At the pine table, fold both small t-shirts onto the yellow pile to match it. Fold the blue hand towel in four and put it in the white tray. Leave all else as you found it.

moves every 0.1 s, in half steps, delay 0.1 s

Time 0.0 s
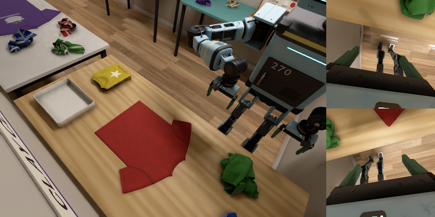C551 R585662397499600500427500569110e553615466 L662676346500600499427501568110e705567312

hold
R486486509499508504500
R466466521498520509500
R449452529496528511500
R445450532497530513500
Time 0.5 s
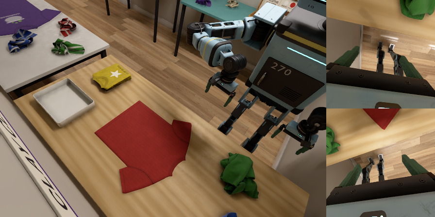C551 R578656400494600498437498577110e552612472 L662676345500600499427500568110e705567312

R445448532497530513500
R447448531497530513500
R447448531497530513500
R447450531497530513500
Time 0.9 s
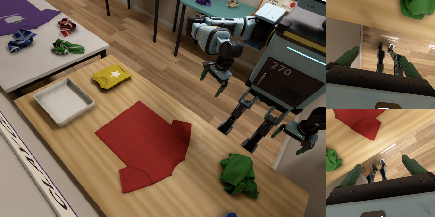C551 R567645407484599498456495590110e552606480 L662676346500600499427500568110e705567312

R445450532497530513500
R446448534497530513500e504470530
R446448534497530513500e505460534
R448448533497530513500e506464529
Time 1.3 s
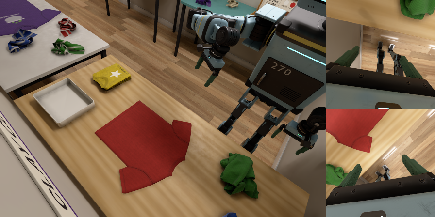C551 R555634414475597499478495597110e553600488 L662676346500600499427500568110e705567312

R448448533497530513500e507468523
R446450534497530513500e507470525
R446450534497530513500e508466521
R448448533497530515500e508468519
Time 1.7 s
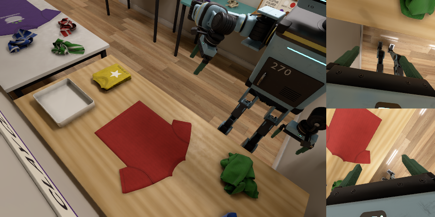C551 R544623422466594504501497600110e554593493 L662676346500600499427501568110e705567312

R448448533497530515500e507474515
R448448533497530513500e507476515
R460460526498524509500e506478509
R482482512
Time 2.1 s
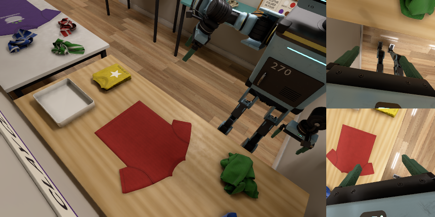C551 R534613429459591509522500598110e556587496 L662676346500600499427500568110e705567312

R496498501500502502500
hold
hold
hold
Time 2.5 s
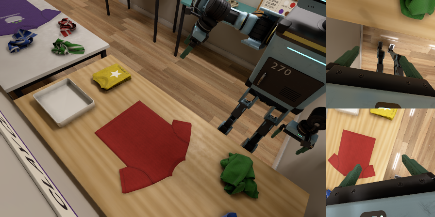C551 R533612429459591510523500597110e556587496 L662676346500600499427500568110e705567312

hold
B501498500
B502495500
B504492500
B506489500
B507486500
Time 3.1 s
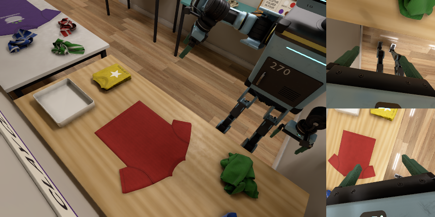C551 R531612429459591510523500597110e553587497 L660676346500600499427500568110e701567313

B508483500
B510481500
B511478500
R498500500 B512475499
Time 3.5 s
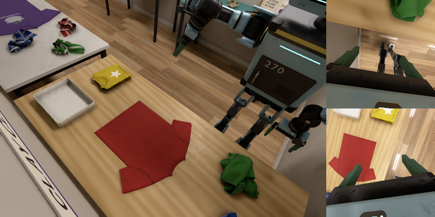C551 R523612432459591510523500597110e544587500 L652676349500600499427500568110e693567316

B513472499
B515470500
B516469500
B517467500
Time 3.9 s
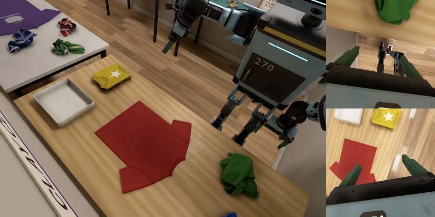C551 R510612436459591510523500597110e531587504 L639676353500600499427500568110e679567320

B517465500
B518464500
B519462499
B519461499
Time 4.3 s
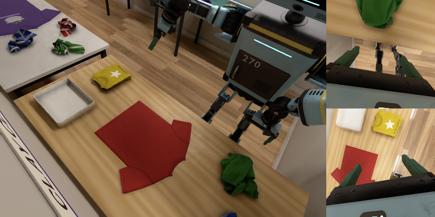C551 R493612441459591510523500597110e514587509 L622676358500600499427500568110e662567325

B519461500
B520461500
B520460500
B520460499
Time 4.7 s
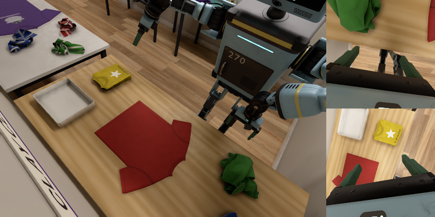C551 R475612447459591510523500597110e496587515 L604676363500600499427500569110e644567330

B520460499
B519460500
B519461500
B519463500
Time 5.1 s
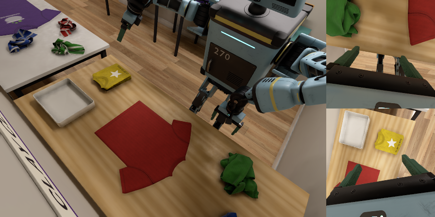C551 R457612452459591510523500597110e478587521 L585676369500600499427501569110e626567336

B518464499
B517465500
B516466500
B516469500
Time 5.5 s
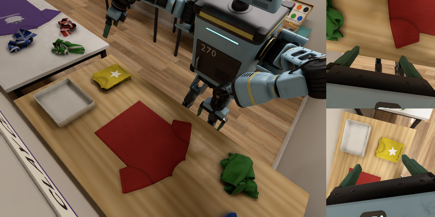C551 R440612458459591510523500597110e462587526 L569676374500600499427501569110e610567341

B515471499
B513473499
B512475500
B511478500
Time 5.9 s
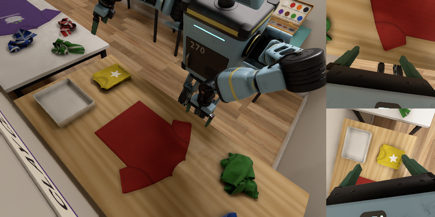C551 R427612462459591510523500597110e449587530 L555676378500600499427501569110e597567345

B510481500
B508484500
B507486500
B505489500
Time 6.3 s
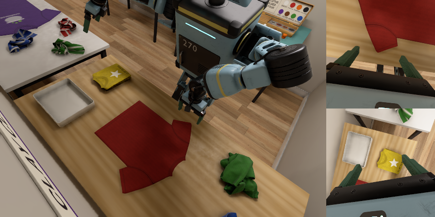C551 R418612464459591510523500597110e441587532 L547676380500600499427501569110e589567347

B503492500
B502496500
hold
hold
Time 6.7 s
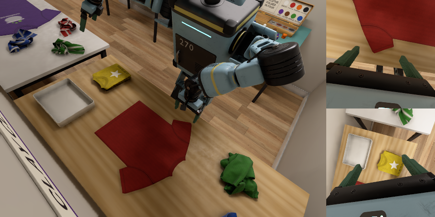C551 R416612466459591510523500597110e439587533 L544676382500600499427501569110e586567348

hold
hold
hold
hold
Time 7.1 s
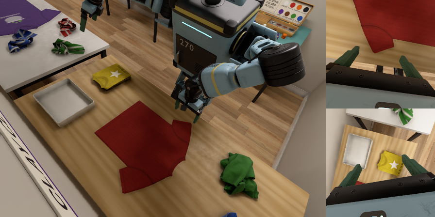C551 R416612466459591510523500597110e439587533 L544676381500600499427501569110e587567348

hold
R522528487497504496494 L503508504500514500494e504516491
R542558475496510493488 L504516507500530500488e507534484
R549572468496512491500 L506520507500536500500e509542482
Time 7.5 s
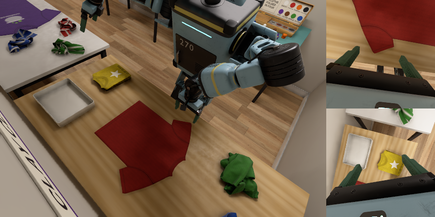C551 R419616464461591510525501597102e438589531 L544677382500600499433501574099e587570346

R550566467494512491493 L503516505500534500494e511538483
R551570469496512491500 L506520509502534500500e509542484
R549566470496512491494 L504518509500534502493e511540485
R551570469496510491500 L506520509500536500500e508540488
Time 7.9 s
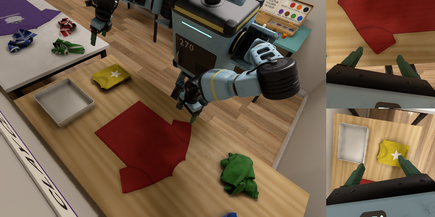C551 R429631457467594510534502594086e436592526 L545681384500600500454500589086e589579343

R551568469494510491494 L504516507500534500494e508538490
R549570470494512491500 L504518507500534500500e508540490
R549570470496512491494 L506520507500534500494e508540490
R550566467494510491500 L504518507500536500500e509536492
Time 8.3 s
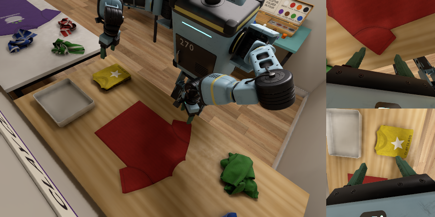C551 R440646450474596509542503591074e435597519 L546685385500600499478501598074e591587341

R550568467494510491494 L506520509500536500494e509536492
R549566470494512491500 L504518507500534502500e507536496
R549570470496512491494 L506520509500534500494e509538494
R549566468496510491500 L504518507500534500500e509538496
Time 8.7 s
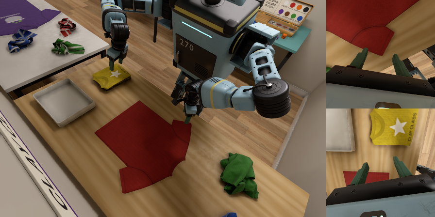C551 R451661443482598507550503587062e434604510 L547690387500600500504500600062e593595339

R550568467494510491493 L506520507500534500493e508536498
R551568469494512493500 L504518507500534500500e502524500
R549568470494512493494 L504518509500534500494e500522500
R549568468494512491500 L504518509500534500500e498520500
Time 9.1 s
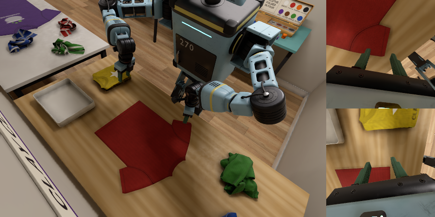C551 R463677435489599505558502581048e436612501 L548694389500600500533500594048e593601339

R549566468496510491494 L506518509502534500494e500520500
R551566469496510491500 L506518509502536500500e498518500
R551568469494512491494 L506520507500536502494e498520502
R549568468494512491500 L504518507500534502500e496518503
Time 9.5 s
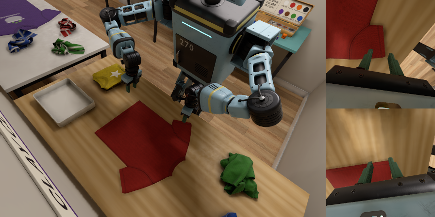C551 R472690429495600503564501577037e439622493 L549698391500600500554500584037e593605339

R545562470494510493500 L504516509500532500500e498520502
R529538482497506495500 L503510505500520500500
R511512494
L500502500
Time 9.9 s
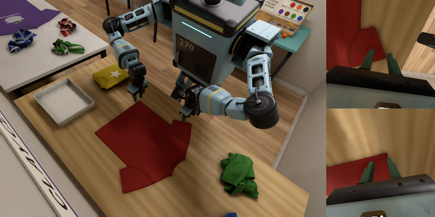C551 R479700424500600500568500573036e442628489 L550700392500600500568500573036e593608340

hold
hold
hold
R500514498 L501514494
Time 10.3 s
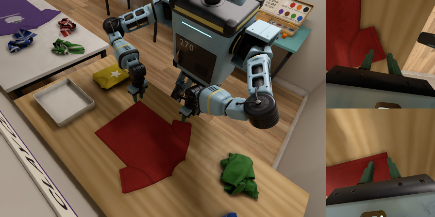C551 R480700424500600500568500573036e442628489 L550701392500600500568500573036e593608340

R500528498 L502528487e516526501
R502536498 L505536485e525540501
R502534498 L505532487e521532502
R502526500 L502526491
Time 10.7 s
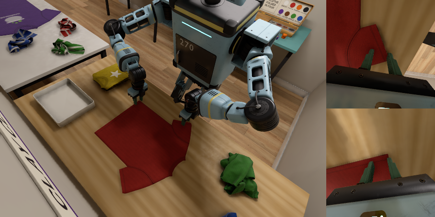C551 R480707424500600501568499573036e443631488 L551707389500600500568500573036e597614340

R500516498 L499516496
R500514500 L500514500
R500512500 L500512500
L500508500
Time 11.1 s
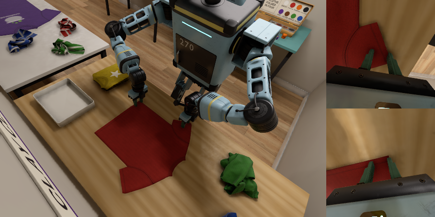C551 R480709424500600500568500573036e444632488 L551710389500600500568500573036e597616340

hold
hold
hold
R500508502500500500492 L500506500500500500492
R500506502500500498490 L500504500500500500490
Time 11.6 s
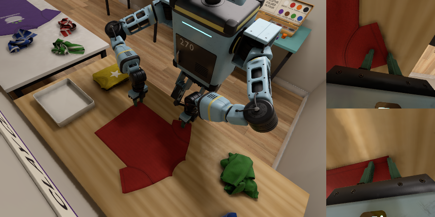C551 R480709424499600499569501573029e444632488 L551710389500600500568500573029e597616340

R500506502502500498500 L500504500500500500496
hold
hold
R500506502502500500492 L502504500500500500494
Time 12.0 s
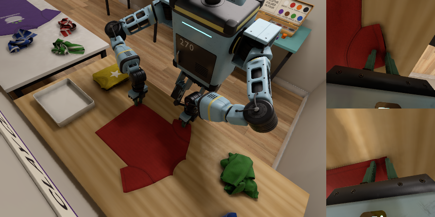C551 R480709423499600499569501573026e444632488 L551710389499600500568500573025e597616340

hold
hold
hold
R501506504502500498496 L500506498502500498495
hold
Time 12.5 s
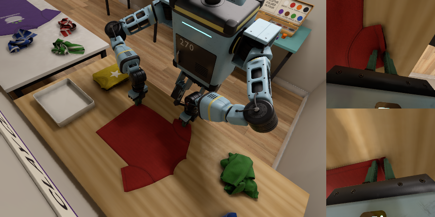C551 R480709423500600500569501573015e444632488 L551710389500600500569500573015e597616340

L500504498500500500500
hold
R500506502500500500496 L500506500500500500496
hold
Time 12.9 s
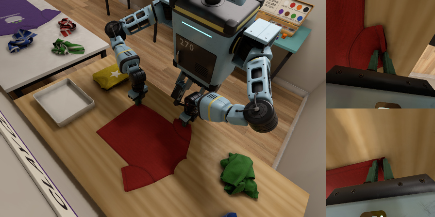C551 R480709423500600500569501573012e444632488 L551710389500600500569500573011e597616340

R501506504502500500500
hold
R500506502502500500494 L502504500500500500495
R500506502502500500494 L502504500500500500495
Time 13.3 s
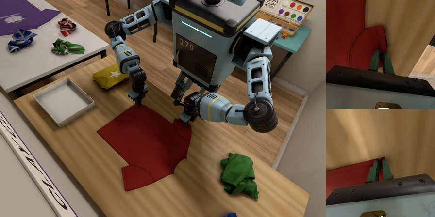C551 R480709423499600500568501573005e444632488 L551710389500600500569500573005e597616340

hold
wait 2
R500506502500500498490
hold
hold
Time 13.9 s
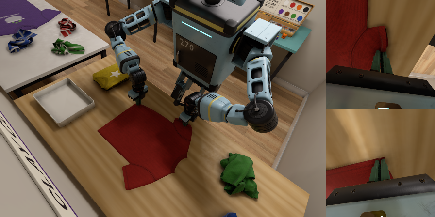C551 R480709423500600499569501573004e444632488 L551710389499600500569500573005e597616340

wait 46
R501502504 L502500500
R503494505 L504492501
R505486505 L507484503
R505482505 L507480505
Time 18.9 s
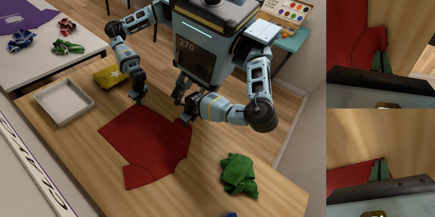C551 R480708424500600500568500573004e443632488 L551709389500600500569500573005e598615340

R505484503 L505484505
hold
hold
hold
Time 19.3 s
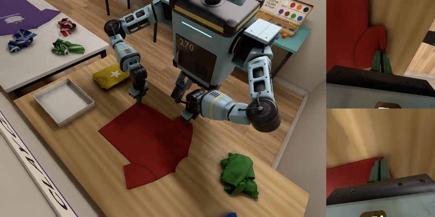C551 R481706425500600500569500573004e443631489 L552706390500600500568500573005e598614340

hold
hold
R502502502
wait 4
R514500509502500500500 L514500509502500498500
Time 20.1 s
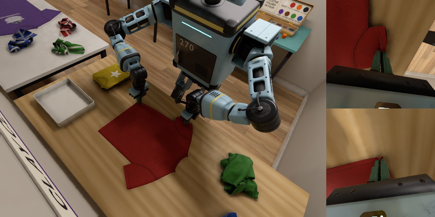C551 R481706425500600500569500573004e443631489 L552706390500600500569500573005e598614340

R526500519505500497500 L526498519503500495500
R533502524505500495500 L533498524505500495500
R533500524505500495500 L533500524505500495500
R533500524505500495500 L533500524505500495500
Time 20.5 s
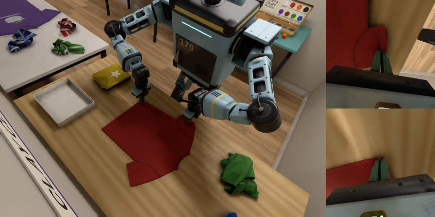C551 R486706429502600502569497573004e443632489 L557706394503600503569496573005e600615340

R531500524505500495500 L533500524505500495500
R531500524505500495500 L533500524505500495500
R531500524505500497500 L533498524e525522503
R533500524505500497500 L533498522504500497500e527522503
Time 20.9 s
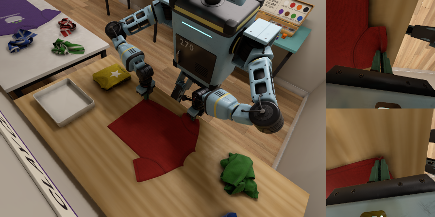C551 R493706434506600506568492572004e444634489 L565706399506600506568491572005e604618340

R533500522505500495500 L533500522505500495500e521514502
R533500524505500495500 L531500524505500495500e513508502
R529500523505500495500 L529498523505500495500
R519502514 L519500514
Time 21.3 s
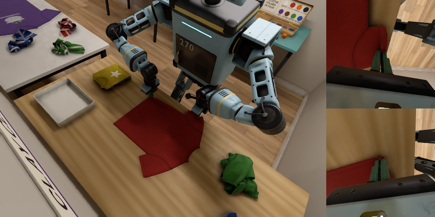C551 R500706439509599509568487572004e445636489 L571705404509599509568487572005e608621340

L507500505
hold
hold
hold
hold
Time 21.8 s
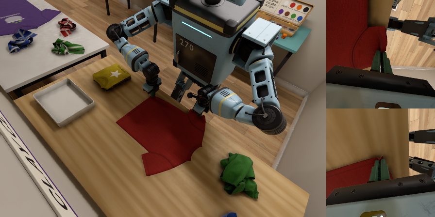C551 R502706440510599510568486572004e445636489 L573705405510599510568486572005e608621340

R498500500
hold
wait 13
R500496498502500498500 L490464492504500499500
R497492496505500497500 L482432483505500497500
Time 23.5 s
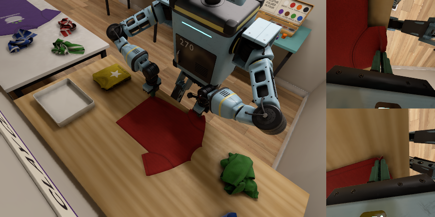C551 R502706440510599510568486572004e445636489 L573705405510599511568485572005e608619340

R494488493507500494500 L477432478505500495500
R494488493507500494500 L479450476507500493500
R492486491507500494500 L476460472507500493500
R492488489507498494500 L474462471507500494500
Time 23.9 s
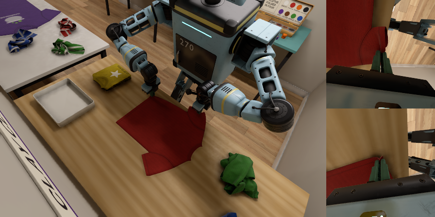C551 R501703438513598515567480571004e445634488 L568691400514598515567480571005e609609338

R490490490507500493500 L471466467507500494500
R490490490507500493500 L468470464507500494500e495470497
R489490488507500494500 L466476462507500494500
R489492486507500494500 L463480461507500494500
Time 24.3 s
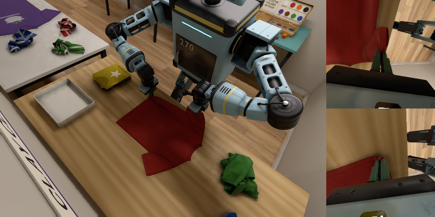C551 R498701436518596520566473570004e444633486 L562684392518596520566473570004e609603338

R489494486507500494500 L463484459507500494500
R489498488509500494500 L463490457507500494500
R487498486507500494500e501492485 L463496459507500493500
R487498486507500493500 L461500459507500494500
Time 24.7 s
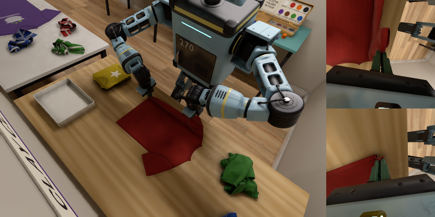C551 R496700433522594525565467568004e445632483 L554681383522594525565467569004e606602338

R487500486507500493500 L461506457507500494500
R489502486507500494500 L463510457507500494500e468504502
R489504486507500494500 L465514458505500495500
R489506488507500494500 L465518460505500495500
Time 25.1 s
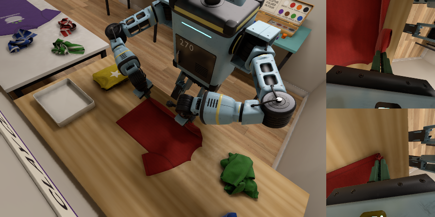C551 R493700430526592530563460567004e446632481 L546683374526592530563460567004e599603338

R490506490507500494500 L466524464507500494500
R490506490507500494500 L469528466507500494500
R492508489507500494500 L471532469505500495500
R492510491507500494500 L476536470505500495500
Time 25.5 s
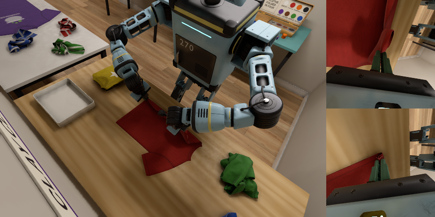C551 R491701428530589534561454564004e447633478 L539688367530589535561454564004e591609340

R492510491507500493500 L478538474507500494500
R494510493507500493500 L481540477507500494500e460526516
R497510495507500494500 L482544483505500495500
R495510497507500494500 L487544486505500495500
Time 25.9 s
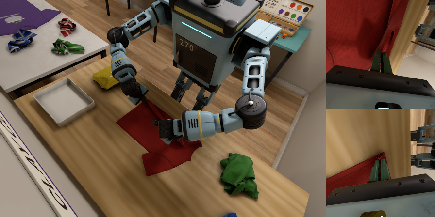C551 R490703426535585539559448562004e450635475 L534696361534585539559448562004e583615343

R498512498507500494500 L492548491507500493500
R500510498505500495500 L494542493505500495500
R500506498504500497500 L498526498
L500510500500500500500
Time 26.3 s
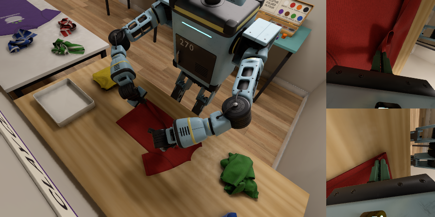C551 R489706426538582543557443560004e451636473 L533706359538582543556443559004e578622347

R500500500 L500500500
hold
hold
hold
R502500502 L505500505
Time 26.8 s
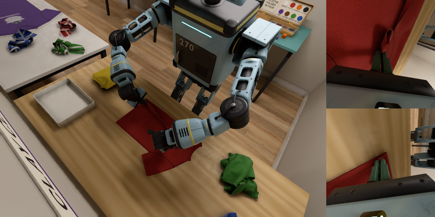C551 R489706425538582543557443559004e451636473 L533706360538582543557443559004e578622347

R503500504500500498500 L511500512500500498500
R505500505 L513502514
R505500505500500498500 L513502514
R506502507500500498500 L513500516500502498500
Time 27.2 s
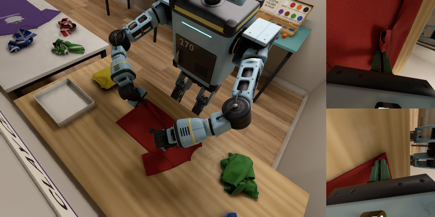C551 R490706426538582542556443560004e451637474 L535706362538582543556443560004e580622346

L513500514
R503500504 L508500509
hold
hold
